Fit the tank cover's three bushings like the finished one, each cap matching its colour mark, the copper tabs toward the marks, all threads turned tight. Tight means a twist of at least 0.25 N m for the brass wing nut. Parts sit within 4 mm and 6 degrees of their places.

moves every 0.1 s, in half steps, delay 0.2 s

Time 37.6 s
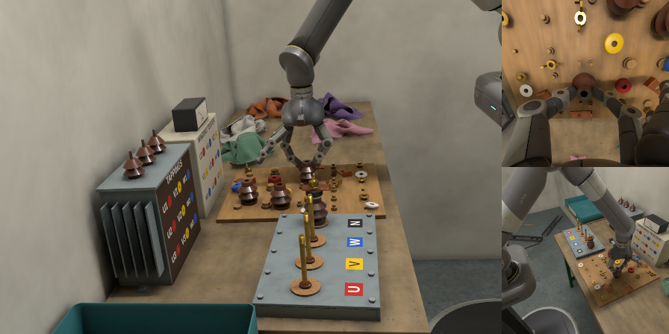C520 R525622582500600500402500520025t500473676i530625656m500521678r470623658e584480549

R500496500t500515495i500492506m500479491r500492506
R500486500i500492506r500492506
R500474497i500492506r500492505
R499450487i500492505r500492505
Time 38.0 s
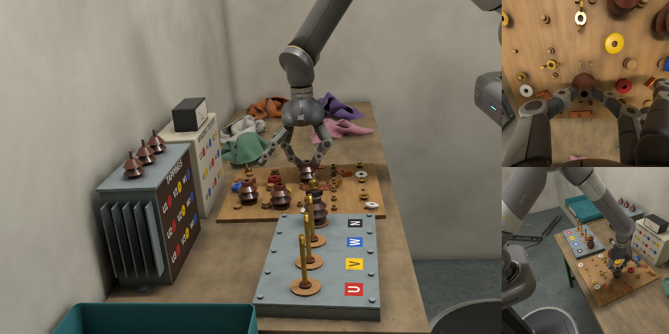C520 R525621582500600500402500520022t500474675i530616664m500520678r470614665e584479549

R498428477i500492505r500492505
R497416459i500492505r500492505
R495416442i500492505r500492504
R493422430i500492504r500494503
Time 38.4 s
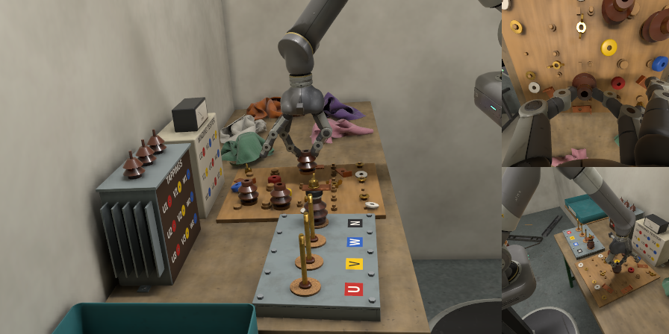C520 R525609578499600500402499520022t500474675i530607670m500520678r470604672e592472545

R493426425500498497500r500495502
R493430422e537478463
R493434419i500496502r500497501
R492444412
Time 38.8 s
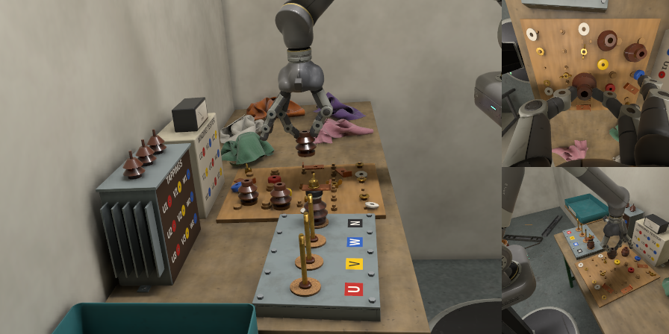C520 R523591563500600500402500519022t500474675i530598675m500520678r470597675e602465537

R492458406
R491476402
R491492399
R491498396
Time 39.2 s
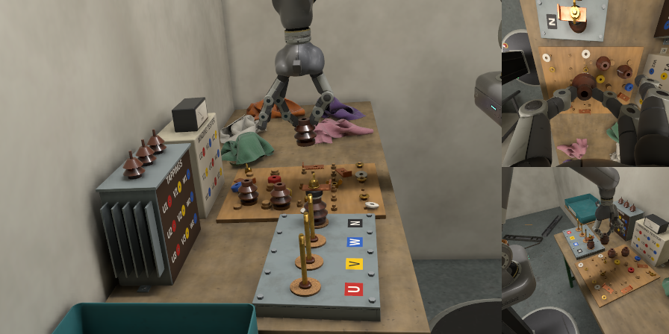C520 R522580542500600500402500519022t500474675i530595677m500520678r470595676e608463531

R491500396499500501500
R491498396
R493500398
R491502399
